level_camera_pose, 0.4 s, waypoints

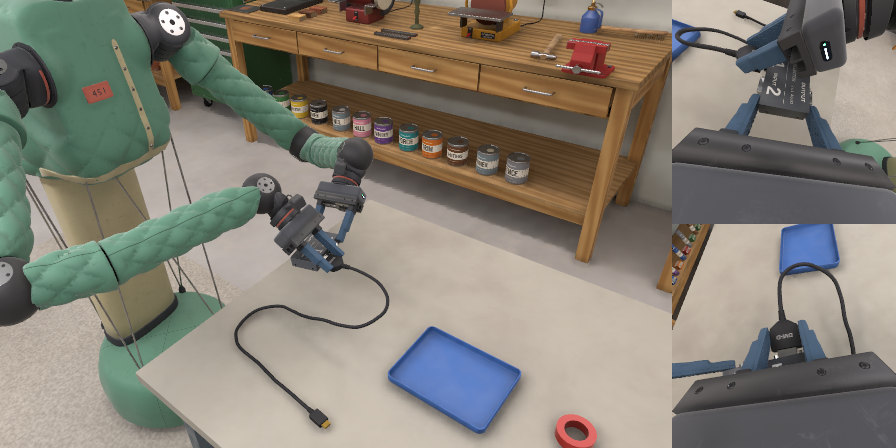R -54 719 897, 70 60 -39, -50 2 -86, 39. L -68 724 1000, -36 55 -75, -88 7 47, 65. Camera 1650, -4 57 82, 100 6 0
R486680474570560461450502414039 L483681500464555425412507547065

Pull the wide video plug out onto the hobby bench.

R487680474571559461451501413000 L482681501461556427414506550055
